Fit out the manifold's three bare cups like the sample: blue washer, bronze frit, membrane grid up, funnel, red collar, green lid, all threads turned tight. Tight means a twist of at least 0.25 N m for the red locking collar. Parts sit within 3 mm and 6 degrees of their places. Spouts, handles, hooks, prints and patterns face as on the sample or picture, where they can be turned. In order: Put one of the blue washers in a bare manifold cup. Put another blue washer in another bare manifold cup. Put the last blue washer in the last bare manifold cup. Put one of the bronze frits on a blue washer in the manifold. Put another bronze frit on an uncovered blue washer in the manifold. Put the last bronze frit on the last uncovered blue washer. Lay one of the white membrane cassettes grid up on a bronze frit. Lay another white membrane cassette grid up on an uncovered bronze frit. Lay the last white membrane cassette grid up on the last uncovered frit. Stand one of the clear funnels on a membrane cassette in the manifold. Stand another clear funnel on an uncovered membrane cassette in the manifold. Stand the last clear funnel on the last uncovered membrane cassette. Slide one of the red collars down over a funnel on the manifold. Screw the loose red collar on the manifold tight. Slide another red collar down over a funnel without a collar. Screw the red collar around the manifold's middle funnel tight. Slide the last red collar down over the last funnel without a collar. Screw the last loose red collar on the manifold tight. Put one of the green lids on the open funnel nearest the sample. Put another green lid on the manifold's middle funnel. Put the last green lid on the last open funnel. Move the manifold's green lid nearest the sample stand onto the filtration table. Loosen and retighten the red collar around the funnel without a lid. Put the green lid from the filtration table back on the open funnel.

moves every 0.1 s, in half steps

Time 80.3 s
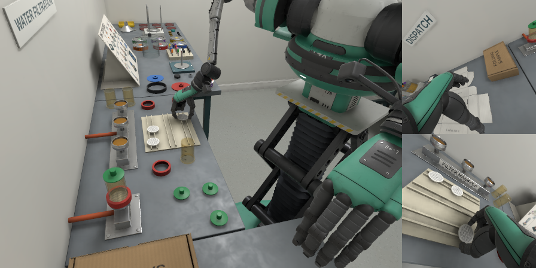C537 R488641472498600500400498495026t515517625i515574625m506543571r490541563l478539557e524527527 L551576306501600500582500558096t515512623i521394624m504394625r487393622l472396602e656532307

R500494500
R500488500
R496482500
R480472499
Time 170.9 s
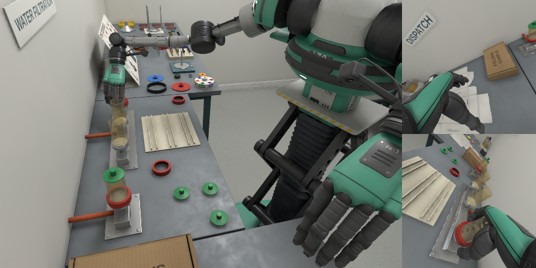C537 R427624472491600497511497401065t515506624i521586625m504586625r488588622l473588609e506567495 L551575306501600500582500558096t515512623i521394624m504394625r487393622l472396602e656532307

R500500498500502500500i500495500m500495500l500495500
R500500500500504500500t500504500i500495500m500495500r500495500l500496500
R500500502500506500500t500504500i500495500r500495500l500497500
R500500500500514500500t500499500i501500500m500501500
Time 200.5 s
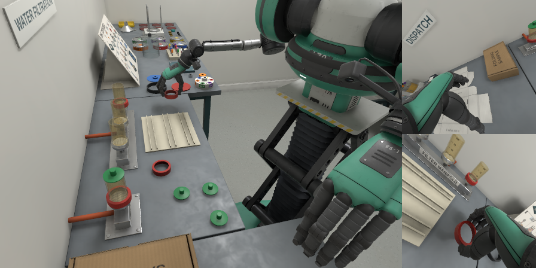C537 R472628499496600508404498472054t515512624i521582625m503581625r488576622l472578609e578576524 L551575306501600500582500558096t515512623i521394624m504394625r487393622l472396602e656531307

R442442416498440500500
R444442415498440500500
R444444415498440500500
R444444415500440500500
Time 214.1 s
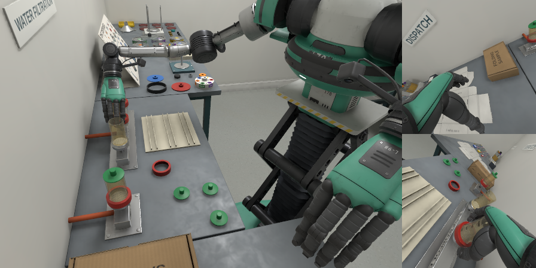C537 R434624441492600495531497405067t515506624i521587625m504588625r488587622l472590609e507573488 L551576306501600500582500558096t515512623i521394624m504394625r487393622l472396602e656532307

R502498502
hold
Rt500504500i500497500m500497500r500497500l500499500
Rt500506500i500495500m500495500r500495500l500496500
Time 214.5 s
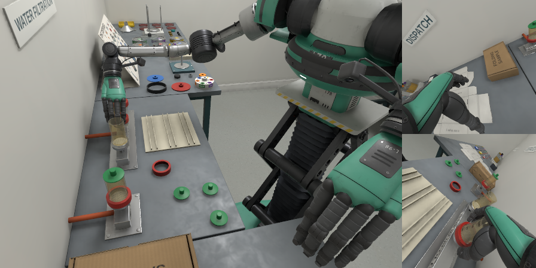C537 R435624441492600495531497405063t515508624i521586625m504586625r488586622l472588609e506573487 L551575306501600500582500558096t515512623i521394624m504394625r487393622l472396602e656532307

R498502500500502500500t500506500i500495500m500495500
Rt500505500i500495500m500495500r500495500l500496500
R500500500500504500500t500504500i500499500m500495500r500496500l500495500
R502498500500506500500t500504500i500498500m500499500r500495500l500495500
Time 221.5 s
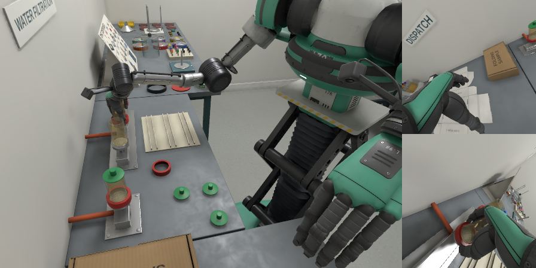C537 R433625440506600506444498583053t514512624i521580625m504581625r488575622l472577609e517589461 L551576306501600500582500558096t515512623i521394624m504394625r487393622l472396602e656532307

hold
hold
Rt503513499i500494500
R498498498502498498500t501505500i500497500m500498500
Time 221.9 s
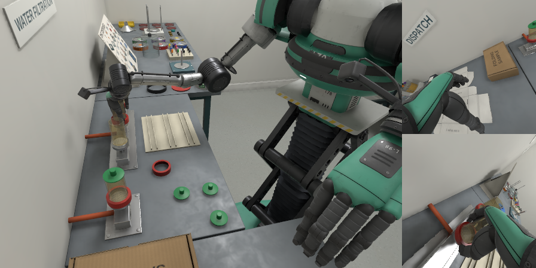C537 R433625440506600506447498585054t515512624i521580625m504581625r488575622l472577609e517589460 L551575306501600500582500558096t515512623i521394624m504394625r487393622l472396602e656532307

R498496498502494498500t499500500i499500500m500501500
R500494498500484500500t500499500i500501500m500501500r500501500l500501500
R502494498500448500500t500498500i500502500m500502500r500503500l500503500
R504498498500408500500t500498500i500502500m500502500r500504500l500504500e536526592
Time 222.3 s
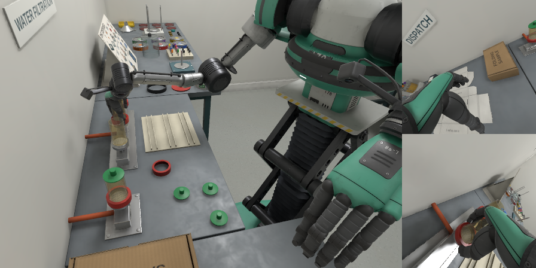C537 R433624440505600507434498575057t515510624i521582625m504583625r488576622l472578609e518591464 L551576306501600500582500558096t515512623i521394624m504394625r487393622l472396602e656532307

R506500500500386500500t500495500i500504500m500504500r500506500l500506500
R508500499500382500500i500505500m500504500r500511500l500509500
R506498500500384500500t500497500l500508500
R506498500500384500500
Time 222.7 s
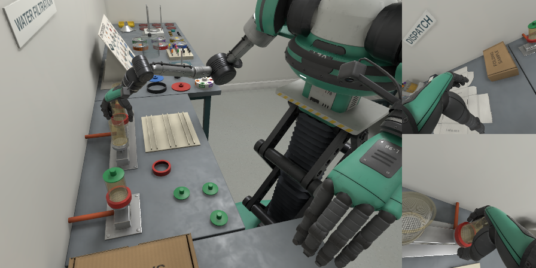C537 R434624440499600509400498506066t514506624i521587625m504587625r488587622l472588609e525592486 L551575306501600500582500558096t515512623i521394624m504394625r487393622l472396602e656532307

R506500502498382500500t500501500
R504500502498382500500
R502498504498386500500
R500498506498388500500
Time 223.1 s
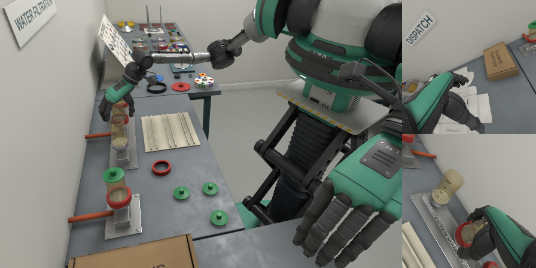C537 R435624440493600506427499432066t514506624i521587625m504587625r488588622l472589609e524583502 L551575306501600500582500558096t515512623i521394624m504394625r487393622l472396602e656532307

R501498508498388498500
R499498508498386498500l500501500
R496498506498384500500
R498502504496388500500
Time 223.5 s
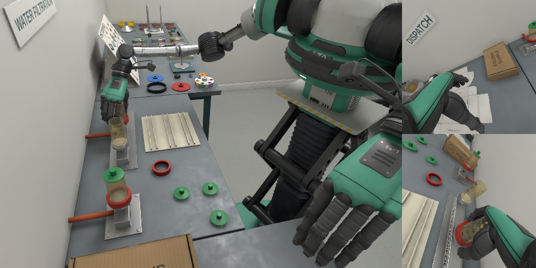C537 R434624441491600499497499400066t514506624i521587625m504587625r488588622l472589609e513576496 L551575306501600500582500558096t515512623i521394624m504394625r487393622l472396602e656532307

R500500502498424498500
R500498500498466498500
hold
hold
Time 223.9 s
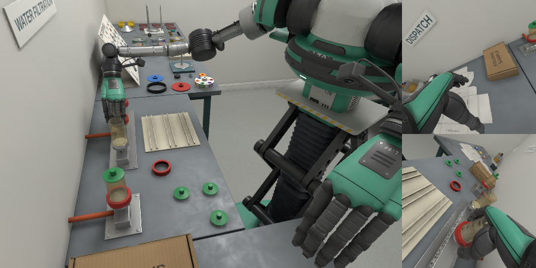C537 R434624441492600494532497405066t514506624i521587625m504587625r488588622l472589609e506572488 L551576306501600500582500558096t515512623i521394624m504394625r487393622l472396602e656532307

hold
hold
Rt501505500i500495500m500495500r500495500l500497500
R500500500500502500500l500497500
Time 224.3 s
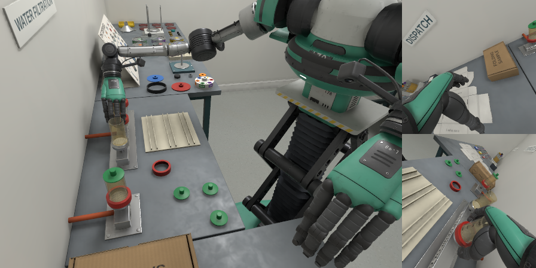C537 R434624441493600495531497405064t515507624i521586625m504586625r488587622l473588610e506572488 L551576306501600500582500558096t515512623i521394624m504394625r487393622l472396602e656532307

R502500500t500505500i500495500m500495500l500498500
R502500500500504500500t500504500i500495500m500495500r500495500l499502499
R500498500500506500500t500499500i500499500m500499500r500495500l499502498
R500500500500516500500t501505500i500498500r500495500l499497498
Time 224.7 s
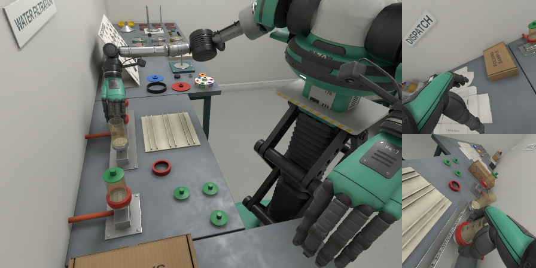C537 R435624441493600495529497404056t515511624i521582625m504582626r488580622l473584611e507572489 L551576306501600500582500558096t515512623i521394624m504394625r487393622l472396602e656532307

R500502498502552500500t501512499i500496500m500498499
R502502498502588500500t501515498i500493499m500496499
R504500496500608500500e571530572
R504500494498610500500t501514498i500491499m500494499r499497500l500498500e567536546
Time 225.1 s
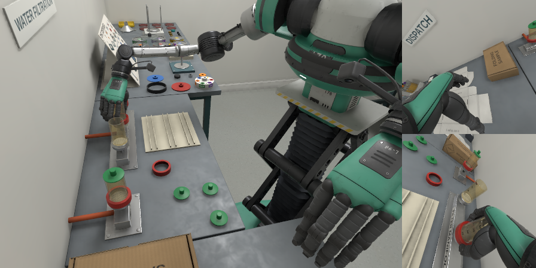C537 R434625441492600501478499403054t514514624i521582625m504582625r488578622l472579609e516577500 L551575306501600500582500558096t515512623i521394624m504394625r487393622l472396602e656532307

R499500492498612500500t502513499e559546512
R497500492500612502500t503514499e545550487
R498500494500614502500e532552464
R498502496500616502500
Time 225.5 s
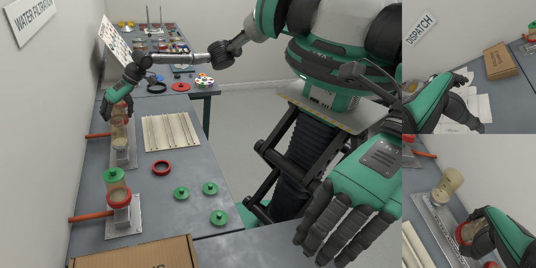C537 R434625441494600506416498446053t514513624i521581625m504582625r487575622l472578609e526586499 L551576306501600500582500558096t515512623i521394624m504394625r487393622l472396602e656532307

R496500496500616500500
R494500496500618500500
R494500498502618500500
R494500498502618500500
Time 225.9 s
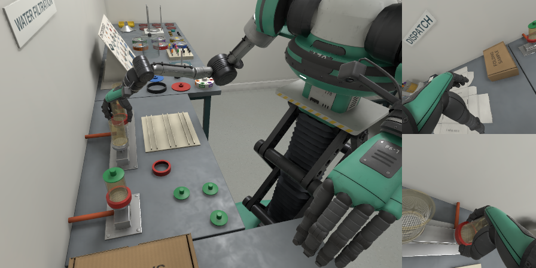C537 R434625440500600508403498524053t514513624i522581625m504581625r487575622l472578609e525594481 L551575306501600500582500558096t515512623i521394624m504394625r487393622l472396602e656532307

R494500500502618500500
R494500500502614500500t503516498i499492499
R496498500502580500500
R498498498502536500500
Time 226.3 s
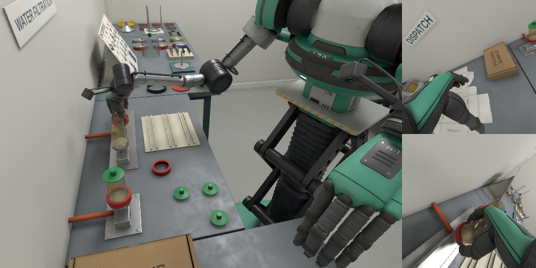C537 R433625440505600506444498583053t514512624i521580625m503581625r487575622l472578609e518590460 L551576306501600500582500558096t515512623i521394624m504394625r487393622l472396602e656532307

hold
Rt505515499i499493500
R500498498502500498500t504513499i499494500m501496500
Rt501505500i500497500m500498500
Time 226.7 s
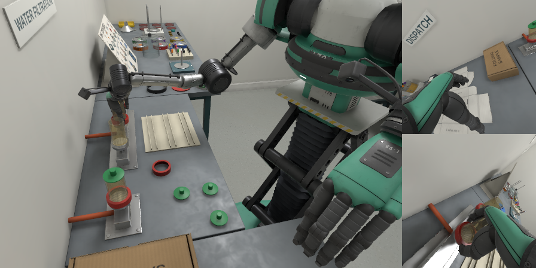C537 R433625440506600506447498585054t515513624i520581625m504581625r487575622l472578609e517590459 L551575306501600500582500558096t515512623i521394624m504394625r487393622l472396602e656532307

R498500498500498498500t499500500i501500500m500500499
R498498500500494500500t499499500i500501500m500501500r500501500l500501500
R500494500500488500500t500498500i500502500m500502500r500503500l500503500
R502494498502456500500t500498500i500502500m500503500r500504500l500504500
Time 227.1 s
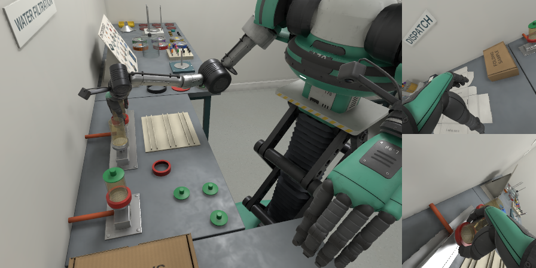C537 R433624440506600506444498583057t514510625i521582625m503583625r487576622l472579609e517590460 L551576306501600500582500558096t515512623i521394624m504394625r487393622l472396602e656532307

R504498498500416500500t500495500i500504500m500505500r500506500l500506500e533524582
R506500500500390500500i500504500r500510500l501507500
R506498500500382500500t501497500r500509500
R506500500500382500500
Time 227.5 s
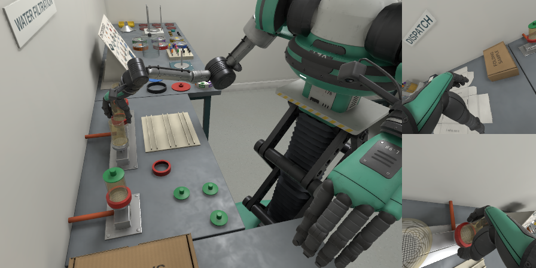C537 R434624440501600509405498530066t514506625i521587625m503587625r487586622l473587609e524594478 L551575306501600500582500558096t515512623i521394624m504394625r487393622l472396602e656531307

R506500500500384500500t501500500
R504500502498384500500
R504498502498382500500
R504498504498384500500
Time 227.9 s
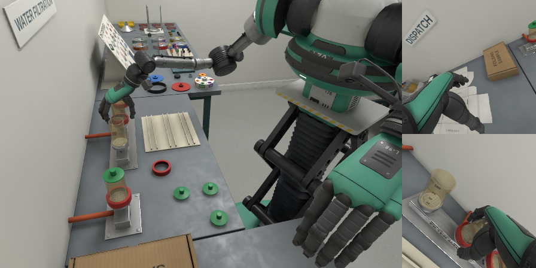C537 R435624440494600507413499451067t515506625i521587625m503588625r487588622l473587609e526588497 L551576306501600500582500558096t515512623i521394624m504394625r487393622l472396602e656532307

R502498506498384500500
R498498506498384500500
R496496506498384500500
R496500506498384498500
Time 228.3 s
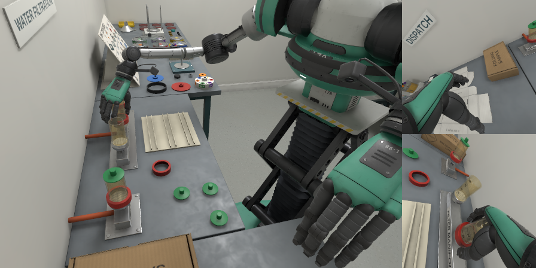C537 R435624441491600501476499403067t515506625i521587625m503588625r487588622l473587609e517578499 L551575306501600500582500558096t515512623i521394624m504394625r487393622l472396602e656531307

R498502506498386498500
R500500502496420498500
R500498500498464500500
hold
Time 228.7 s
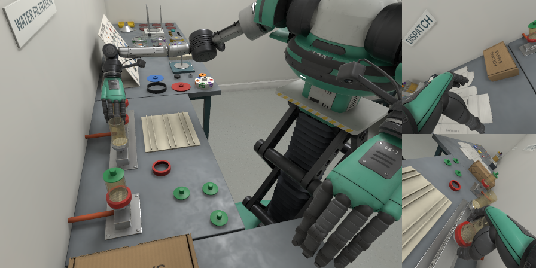C537 R434625441492600495531497405067t515506625i521587625m503588625r487588622l473587609e506573488 L551576306501600500582500558096t515512623i521394624m504394625r487393622l472396602e656531307

hold
R500498502500500498500
hold
Rt500504500i500496500m501496500r501496500l499495500
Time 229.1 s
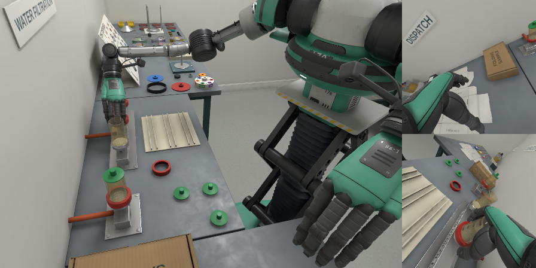C537 R434625441493600495531497405067t515506625i521587625m503588625r487588622l473587609e506572487 L551575306501600500582500558096t515512623i521394624m504394625r487393622l472396602e656531307

Rt500505500i500495500m501495500
R502498500500502500500i500495500m500495500r500496500l499495500
Rt500504500i500495500m500495500r500495500l500498500
R500498500500504500500t500504500m500495500r500495500
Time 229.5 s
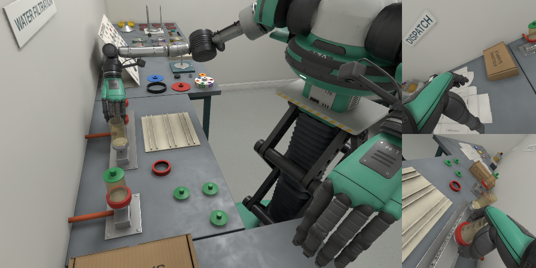C537 R435625441493600495530497405057t515510625i521582625m504582625r488583622l472581609e506572488 L551576306501600500582500558096t515512623i521394624m504394625r487393622l472396602e656531307

R500500500500508500500t500501500i500499500m500499500r500495500l500498500
R500500500500526500500t500506500i500497500r500496500
R500500498500564500500t501512499i500495499m500498499l500498500
R502500496500596500500t502515498i500493499m500496499
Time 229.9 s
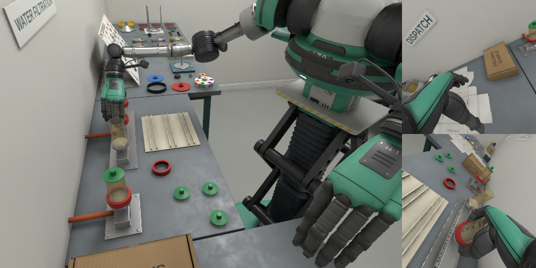C537 R434625441492600497510498400055t515511625i521581625m504582625r488577622l472579609e510575493 L551576306501600500582500558096t515512623i521394624m504394625r487393622l472396602e656531307

R502500496500610500500e570532566
R502500494500610500500t501514498i499490499m500494499r500497500l500498500
R500500494500610500500m500493499e547530519
R498500494500612500500t502514499l500498500
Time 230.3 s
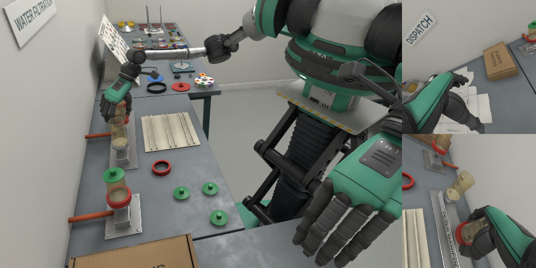C537 R434625441493600504438498421054t514513624i521581625m504581625r488575622l472577609e522581503 L551575306501600500582500558096t515512623i521394624m504394625r487393622l472396602e656532307

R498500494500614502500t503514499
R496500496500616502500
R496500498500618500500
R494500498500618500500
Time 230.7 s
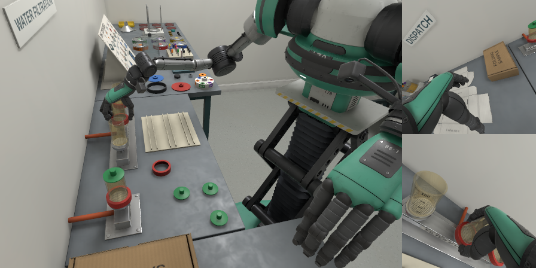C537 R434625440497600507401498489054t515512624i521581625m504581625r488574622l472577609e525590492 L551575306501600500582500558096t515512623i521394624m504394625r487393622l472396602e656532307

R494500498502618500500
R494498500502618498500
R496498500502618498500
R496498500502608498500
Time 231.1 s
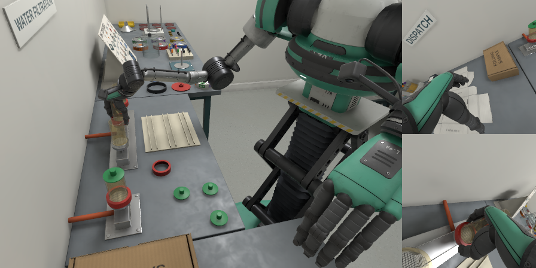C537 R433625440504600506424499565054t515511625i521580625m504580625r488574622l472577609e520592469 L551576306501600500582500558096t515512623i521394624m504394625r487393622l472396602e656532307

R498498498504568498500t502516498i500493499m500496499
R500498498
R500498498502504500500
hold
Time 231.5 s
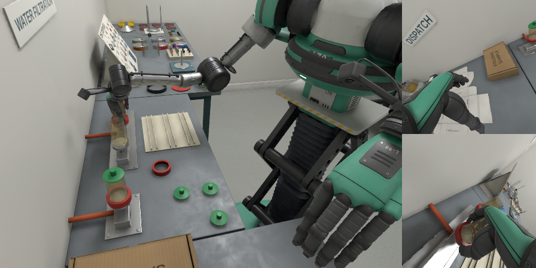C537 R433625440506600506447498585054t514512624i521580625m503581625r488574622l472577609e516589460 L551576306501600500582500558096t515512623i521394624m504394625r487393622l472396602e656532307

hold
Rt503511499i499495500m501497500
R500498500500498498500t501503500i500498500m500499500
R500494500500494498500t500499500i500501500m500501500r500501500l500501500
R500494498502484498500t500499500i500501500m500501500r500502500l500502500
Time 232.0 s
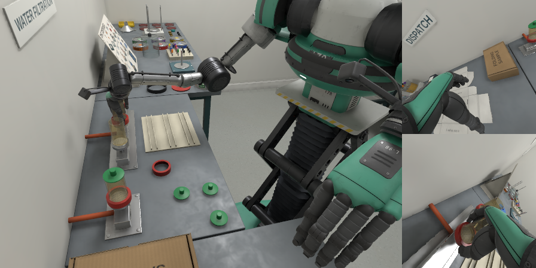C537 R433624440506600506445498583057t514510624i521581625m503582625r488575622l472577609e517589461 L551576306501600500582500558096t515512623i521394624m504394625r487393622l472396602e656532307

R502494498502448500500t500499500i500502500m500502500r500503500l500503500
R504498498500408500500t500498500i500503500m500503500r500503500l500503500e534524592
R506500500500386500500t500494500i500505500m500506500r500507500l501505500
R508500499500382500500t500496500m500504500r500511500l501508500
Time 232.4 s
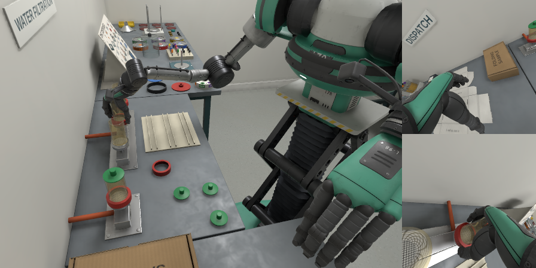C537 R433624440501600509407498536065t514506624i521585625m503586625r488581622l473582609e522592476 L551576306501600500582500558096t515512623i521394624m504394625r487393622l472396602e656532307

R506500500500382500500t501498500
R506500500500382500500t501501500
R504498500500384500500
R504498502500384498500l500501500
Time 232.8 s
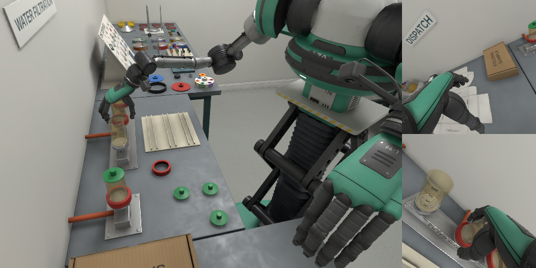C537 R434624440494600508410498456066t515506624i521587625m503587625r488588622l473588609e526588496 L551576306501600500582500558096t515512623i521394624m504394625r487393622l472396602e656532307

R502498504498386498500
R502500506498388500500
R500498506496390500500l500501500
R498498506498388500500
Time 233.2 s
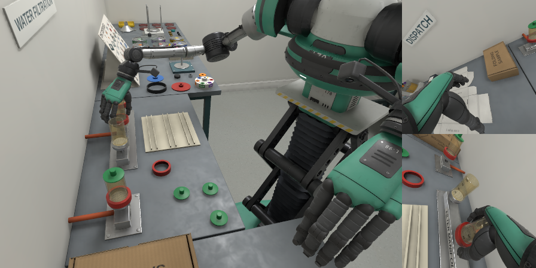C537 R435624441491600501466498406066t515506624i521587625m503587625r488588622l473589609e519578503 L551575306501600500582500558096t515512623i521394624m504394625r487393622l472396602e656532307

R496500506498386500500
R498502504498388498500
R500500502498420498500
R500498500
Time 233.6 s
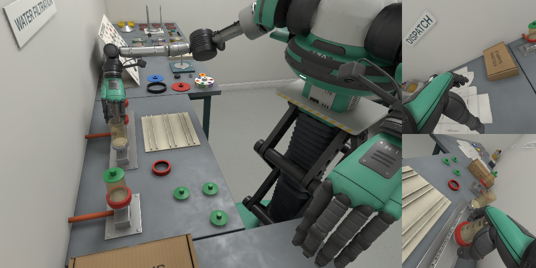C537 R434625441492600495530497405066t515506624i521587625m503587625r488588622l473589609e507572489 L551576306501600500582500558096t515512623i521394624m504394625r487393622l472396602e656532307

R502500502500492500500
hold
hold
Rt500502500i500498500m501498500r500499500
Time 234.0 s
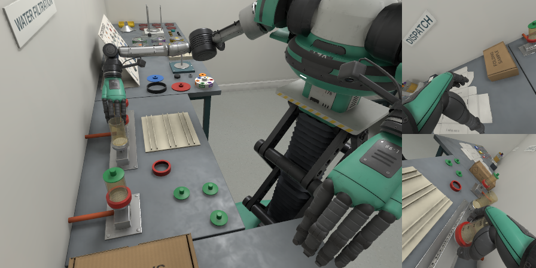C537 R435625441492600495531497405066t515506624i521587625m504587625r488588622l473589609e506572488 L551575306501600500582500558096t515512623i521394624m504394625r487393622l472396602e656532307

Rt500505500i500494500m501495500r500496500l500496500
R498498500500502500500m500495500
R500498500500504500500t500505500i500495500m500495500r500496500l499496500
R500498500500506500500t500504500i500500501m500495500r500495500l499496500
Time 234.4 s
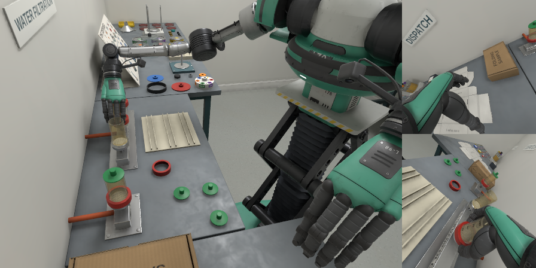C537 R434625441492600495529497404056t515511624i521582625m504582625r488583622l472584609e506572488 L551576306501600500582500558096t515512623i521394624m504394625r487393622l472396602e656532307

R500500500500516500500t499500500i500499500m500499500r500494500l500495500
R500502498500552500500t501506500i500496500r500494500l500495500
R502502498500590500500t501512499i500494499m500498499
R504500496500608500500t503515498i500493499m500497499e569528572
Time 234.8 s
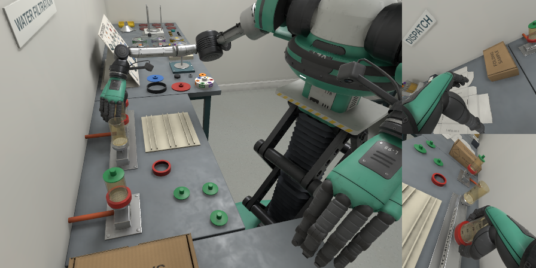C537 R434625441491600499487498401055t514512624i521582625m504582625r488577622l472579609e513575497 L551576306501600500582500558096t515512623i521394624m504394625r487393622l472396602e656532307

R504500494498610500500m500496499e563532546
R501498492498610500500t503514498i499490499m500494499r500498500l500498500e557544514
R499498492498612500500e545550489
R497498492500614500500t504514499e532552464
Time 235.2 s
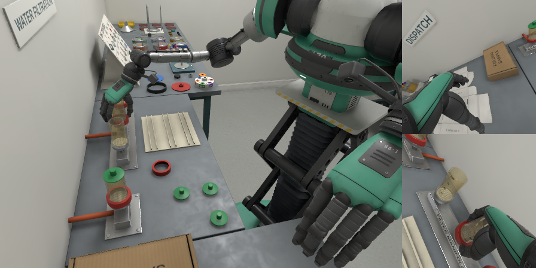C537 R434625441494600505422498438054t514512624i521581625m504581625r488575622l472577609e524583502 L551576306501600500582500558096t515512623i521394624m504394625r487393622l472396602e656532307

R498498494500616502500t504515499i500491500
R496498494500618502500
R496498496500618500500
R494498496500618500500
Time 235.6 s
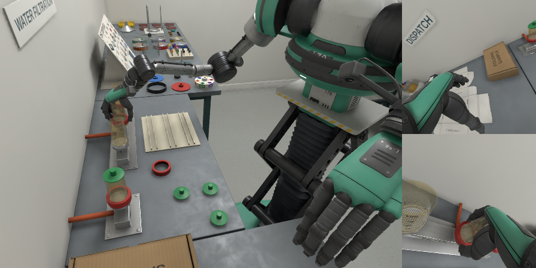C537 R434625441500600508401499514054t515512624i521581626m504581625r488575622l472577609e526592487 L551575306501600500582500558096t515512623i521394624m504394625r487393622l472396602e656532307

R494498496502618500500
R494498498502618500500
R494498498502614500500
R496496498502580500500
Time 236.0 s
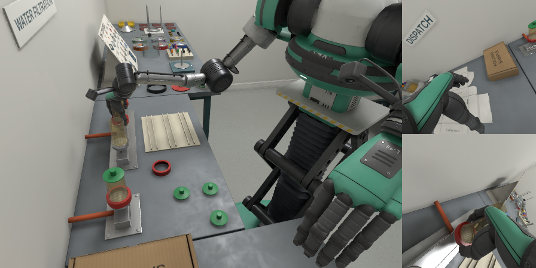C537 R434625440506600506440499580054t514512624i521580626m504580625r488575622l472577609e519591464 L551575306501600500582500558096t515512623i521394624m504394625r487393622l472396602e656532307

R498496498502536500500
hold
hold
Rt504513499i499494499m500497500
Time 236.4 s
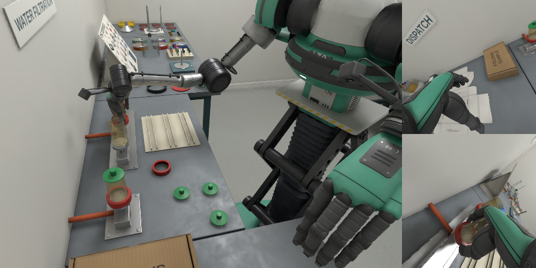C537 R434625440506600506446498584054t514512624i521580626m504581625r488575622l472577609e517589459 L551575306501600500582500558096t515512623i521394624m504394625r487393622l472396602e656532307

Rt501505500i500498500m500499500
R498494498500494500500t499500500i500501500m500501500
R498492498500484500500t499499500r500501500l500501500
R500494498500452500500t500498500i500502500m500502500r500503500l500503500e515514549
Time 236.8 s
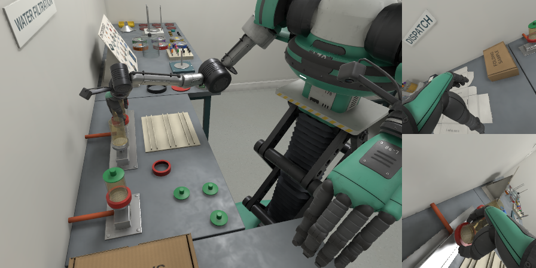C537 R433624440506600506440498580057t514510625i521582626m504582625r488575622l472577609e517590460 L551576306501600500582500558096t515512623i521394624m504394625r487393622l472396602e656532307

R502498498500418500500t500498500i500502500m500502500r500504500l500504500
R506500500502398500500t500495500i500504500m500504500r500506500l500506500
R506500500500394500500i500505500m500504500r500510500l500510500
R506500500500394500500t501498500i500503500r500509500
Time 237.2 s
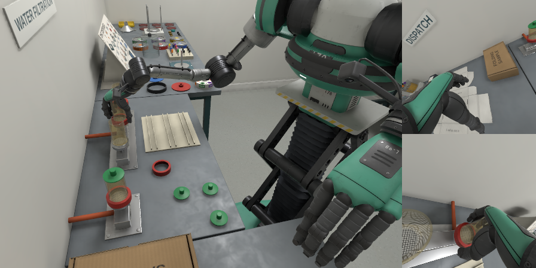C537 R434624440500600509403498523066t514506625i521587626m503587625r488584622l472588610e523593478 L551575306501600500582500558096t515512623i521394624m504394625r487393622l472396602e656532307

R506500500500394500500
R506500500500394500500
R504498502498394500500
R502498504498394500500
